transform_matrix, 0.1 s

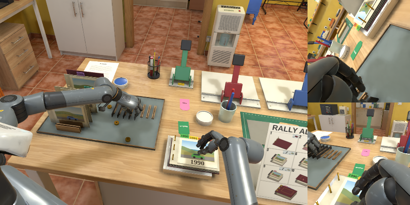R 613 -215 135, -21 54 -82, 93 36 0, 12, tips 17 32 124, 25 61 125, 6 61 124, -13 41 66. L 705 169 65, 35 6 -93, -35 93 -7, 13, tips 16 -32 124, 25 -62 125, 6 -61 125, -13 -41 66. Base. Camera 12 -329 870, 66 37 -65, 50 -86 3
right matrix: -0.290 0.934 -0.209 0.613 0.765 0.358 0.536 -0.215 0.575 -0.004 -0.818 0.135; gripper: 0.012; thumb: 0.017 0.032 0.124; index: 0.025 0.061 0.125; middle: 0.006 0.061 0.124; ring: -0.013 0.041 0.066
left matrix: -0.869 -0.350 0.349 0.705 -0.351 0.934 0.062 0.169 -0.348 -0.069 -0.935 0.065; gripper: 0.013; thumb: 0.016 -0.032 0.124; index: 0.025 -0.062 0.125; middle: 0.006 -0.061 0.125; ring: -0.013 -0.041 0.066
base: 0.000 0.000 0.000

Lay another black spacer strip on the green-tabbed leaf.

right matrix: -0.288 0.935 -0.208 0.613 0.765 0.355 0.538 -0.215 0.577 -0.004 -0.817 0.135; index: 0.025 0.061 0.124; ring: -0.013 0.040 0.066
left matrix: -0.869 -0.350 0.349 0.706 -0.351 0.934 0.062 0.169 -0.348 -0.069 -0.935 0.063; index: 0.024 -0.061 0.125
